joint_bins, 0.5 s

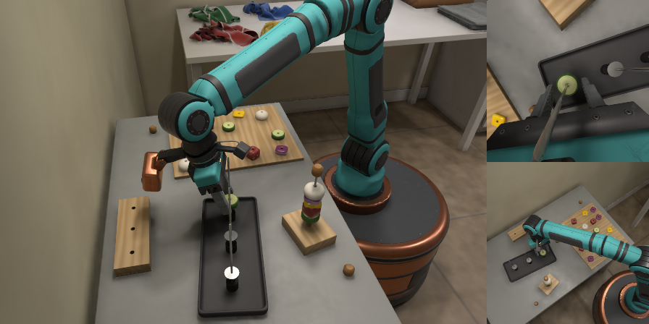R joints -48 15 90 13 88 42, 493 545 70, -31 -2 -95, -6 100 0, 52. Camera 397 1142 660, 8 -78 -63, -100 -9 0

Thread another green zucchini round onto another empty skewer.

145 118 128 124 142 114 120
